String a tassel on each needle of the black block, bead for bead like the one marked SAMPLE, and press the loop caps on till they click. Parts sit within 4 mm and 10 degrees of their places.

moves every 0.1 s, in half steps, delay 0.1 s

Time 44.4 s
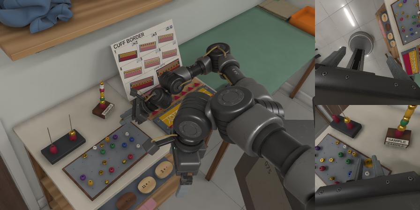C547 R484739445429570499498500600025e583680485 L530655337500600500491500600110e572576281

R421460448501506498500
R422460446
R424460447500504500500
R425462450500506500500
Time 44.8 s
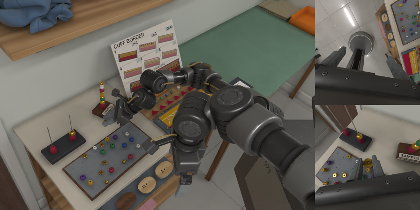C547 R467731434429571501502500600025e562693474 L530655337500600500491500600110e572576281

R423460449500506500500
R423462449501504498500e409488438
R425460450501504498500e416472442
R427460451502506501500e422472439
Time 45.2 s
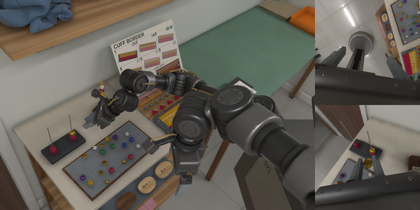C547 R450722423430571503505500600025e542691460 L530655337500600500491500600110e572576281

R425460450501506503500
R425462454500504500500
R426468464500504500500
R433476476
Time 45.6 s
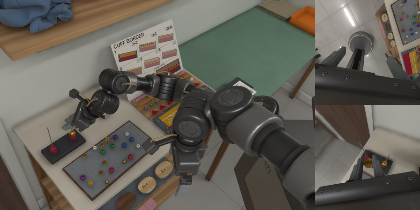C547 R434714414430571506509500600025e528685446 L530655337500600500491500600110e572576281

R449486489
R470494499
hold
hold
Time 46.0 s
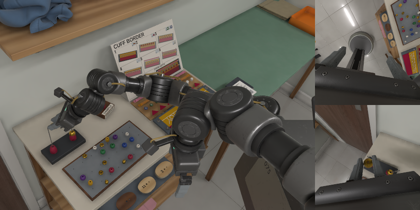C547 R426712412430571507509500600025e524683441 L530655337500600500491500600110e572576281

hold
hold
R499500497
R497500498
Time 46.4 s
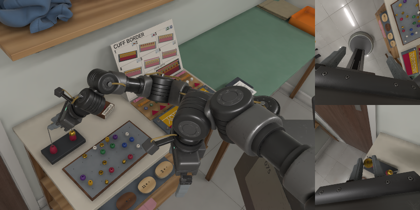C547 R426712412430571507509500600025e524683441 L530655337500600500491500600110e572576281

R487502499
R476504502
R472508500
R477512500
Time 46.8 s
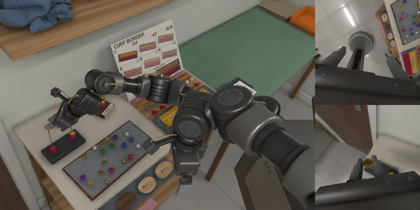C547 R422714412430571506509500600025e523682439 L530655337500600500491500600110e572576281

R487516502
R497520501
R501534503
R502552501
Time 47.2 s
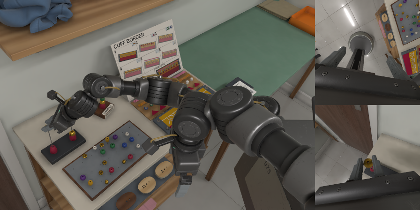C547 R420719413430571507509500600025e523684439 L530655337500600500491500600110e572576281

R502562501
R500566500
R500566500
R502568501
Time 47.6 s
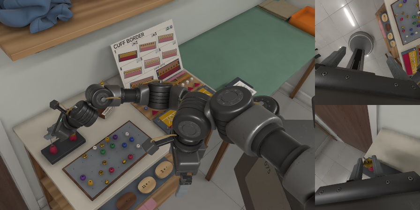C547 R420733413430571507509500600025e525690439 L530655337500600500491500600110e572576281

R500564500
R500558500
R500542500
R500524500500500500510
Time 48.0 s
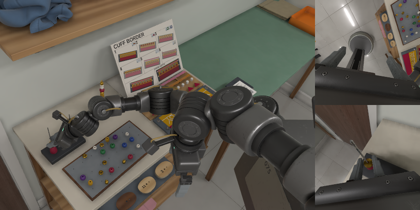C547 R420745413430571507509500600025e527695438 L530655337500600500491500600110e572576281

R502510501
hold
hold
R499500497
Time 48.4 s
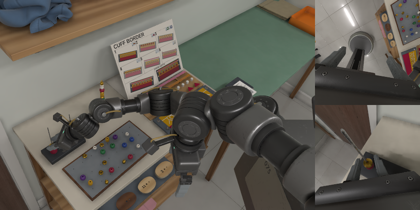C547 R420746413430571506509500600035e527696438 L530655337500600500491500600110e572576281

hold
hold
hold
R513492498
R527484497
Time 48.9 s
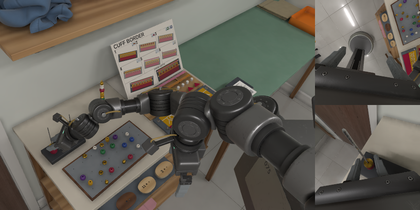C547 R421746413430571506509500600035e527696438 L530655337500600500491500600110e572576281

R545472498
R559462497500498500495
R566448501500492500500
R569444505500486500500
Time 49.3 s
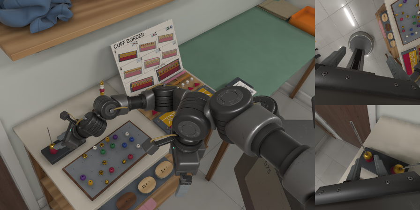C547 R431740412430571506508500600035e533696447 L530655337500600500491500600110e572576281

R572460507500482500500e543494554
R581486507498478499500e554500559
R580516509499474497500e564504562
R579536511501474498500
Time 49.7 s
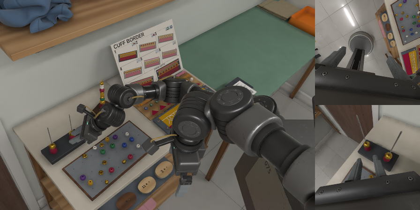C547 R447733413429570496494500600030e545695460 L530655337500600500491500600110e572576281

R578546508500476500500
R578548505498476499500
R570550506498478499500
R556550507500482500500
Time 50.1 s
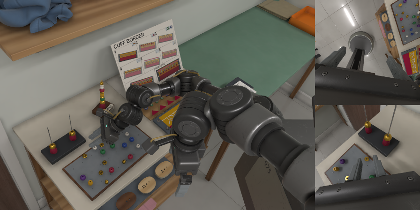C547 R464743415431571483476500597030e560696471 L530655337500600500491500600110e572576281

R533544503500488500500
R513536501
R503520499
hold
